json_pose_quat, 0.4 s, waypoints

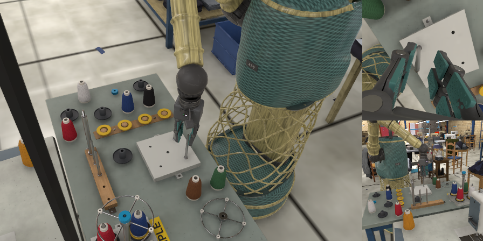R 635 120 159, 0 -1 -100, 57 -82 1, 30. Base. Camera 1147 662 980, -47 -52 -71, -78 62 6
{"arm": {"position": [0.635, 0.120, 0.159], "rotation": [0.003, 0.954, 0.299, 0.000], "gripper": 0.030}, "base": [0.000, 0.000, 0.000]}

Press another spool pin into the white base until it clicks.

{"arm": {"position": [0.711, 0.087, 0.203], "rotation": [0.003, 0.954, 0.299, -0.001]}}
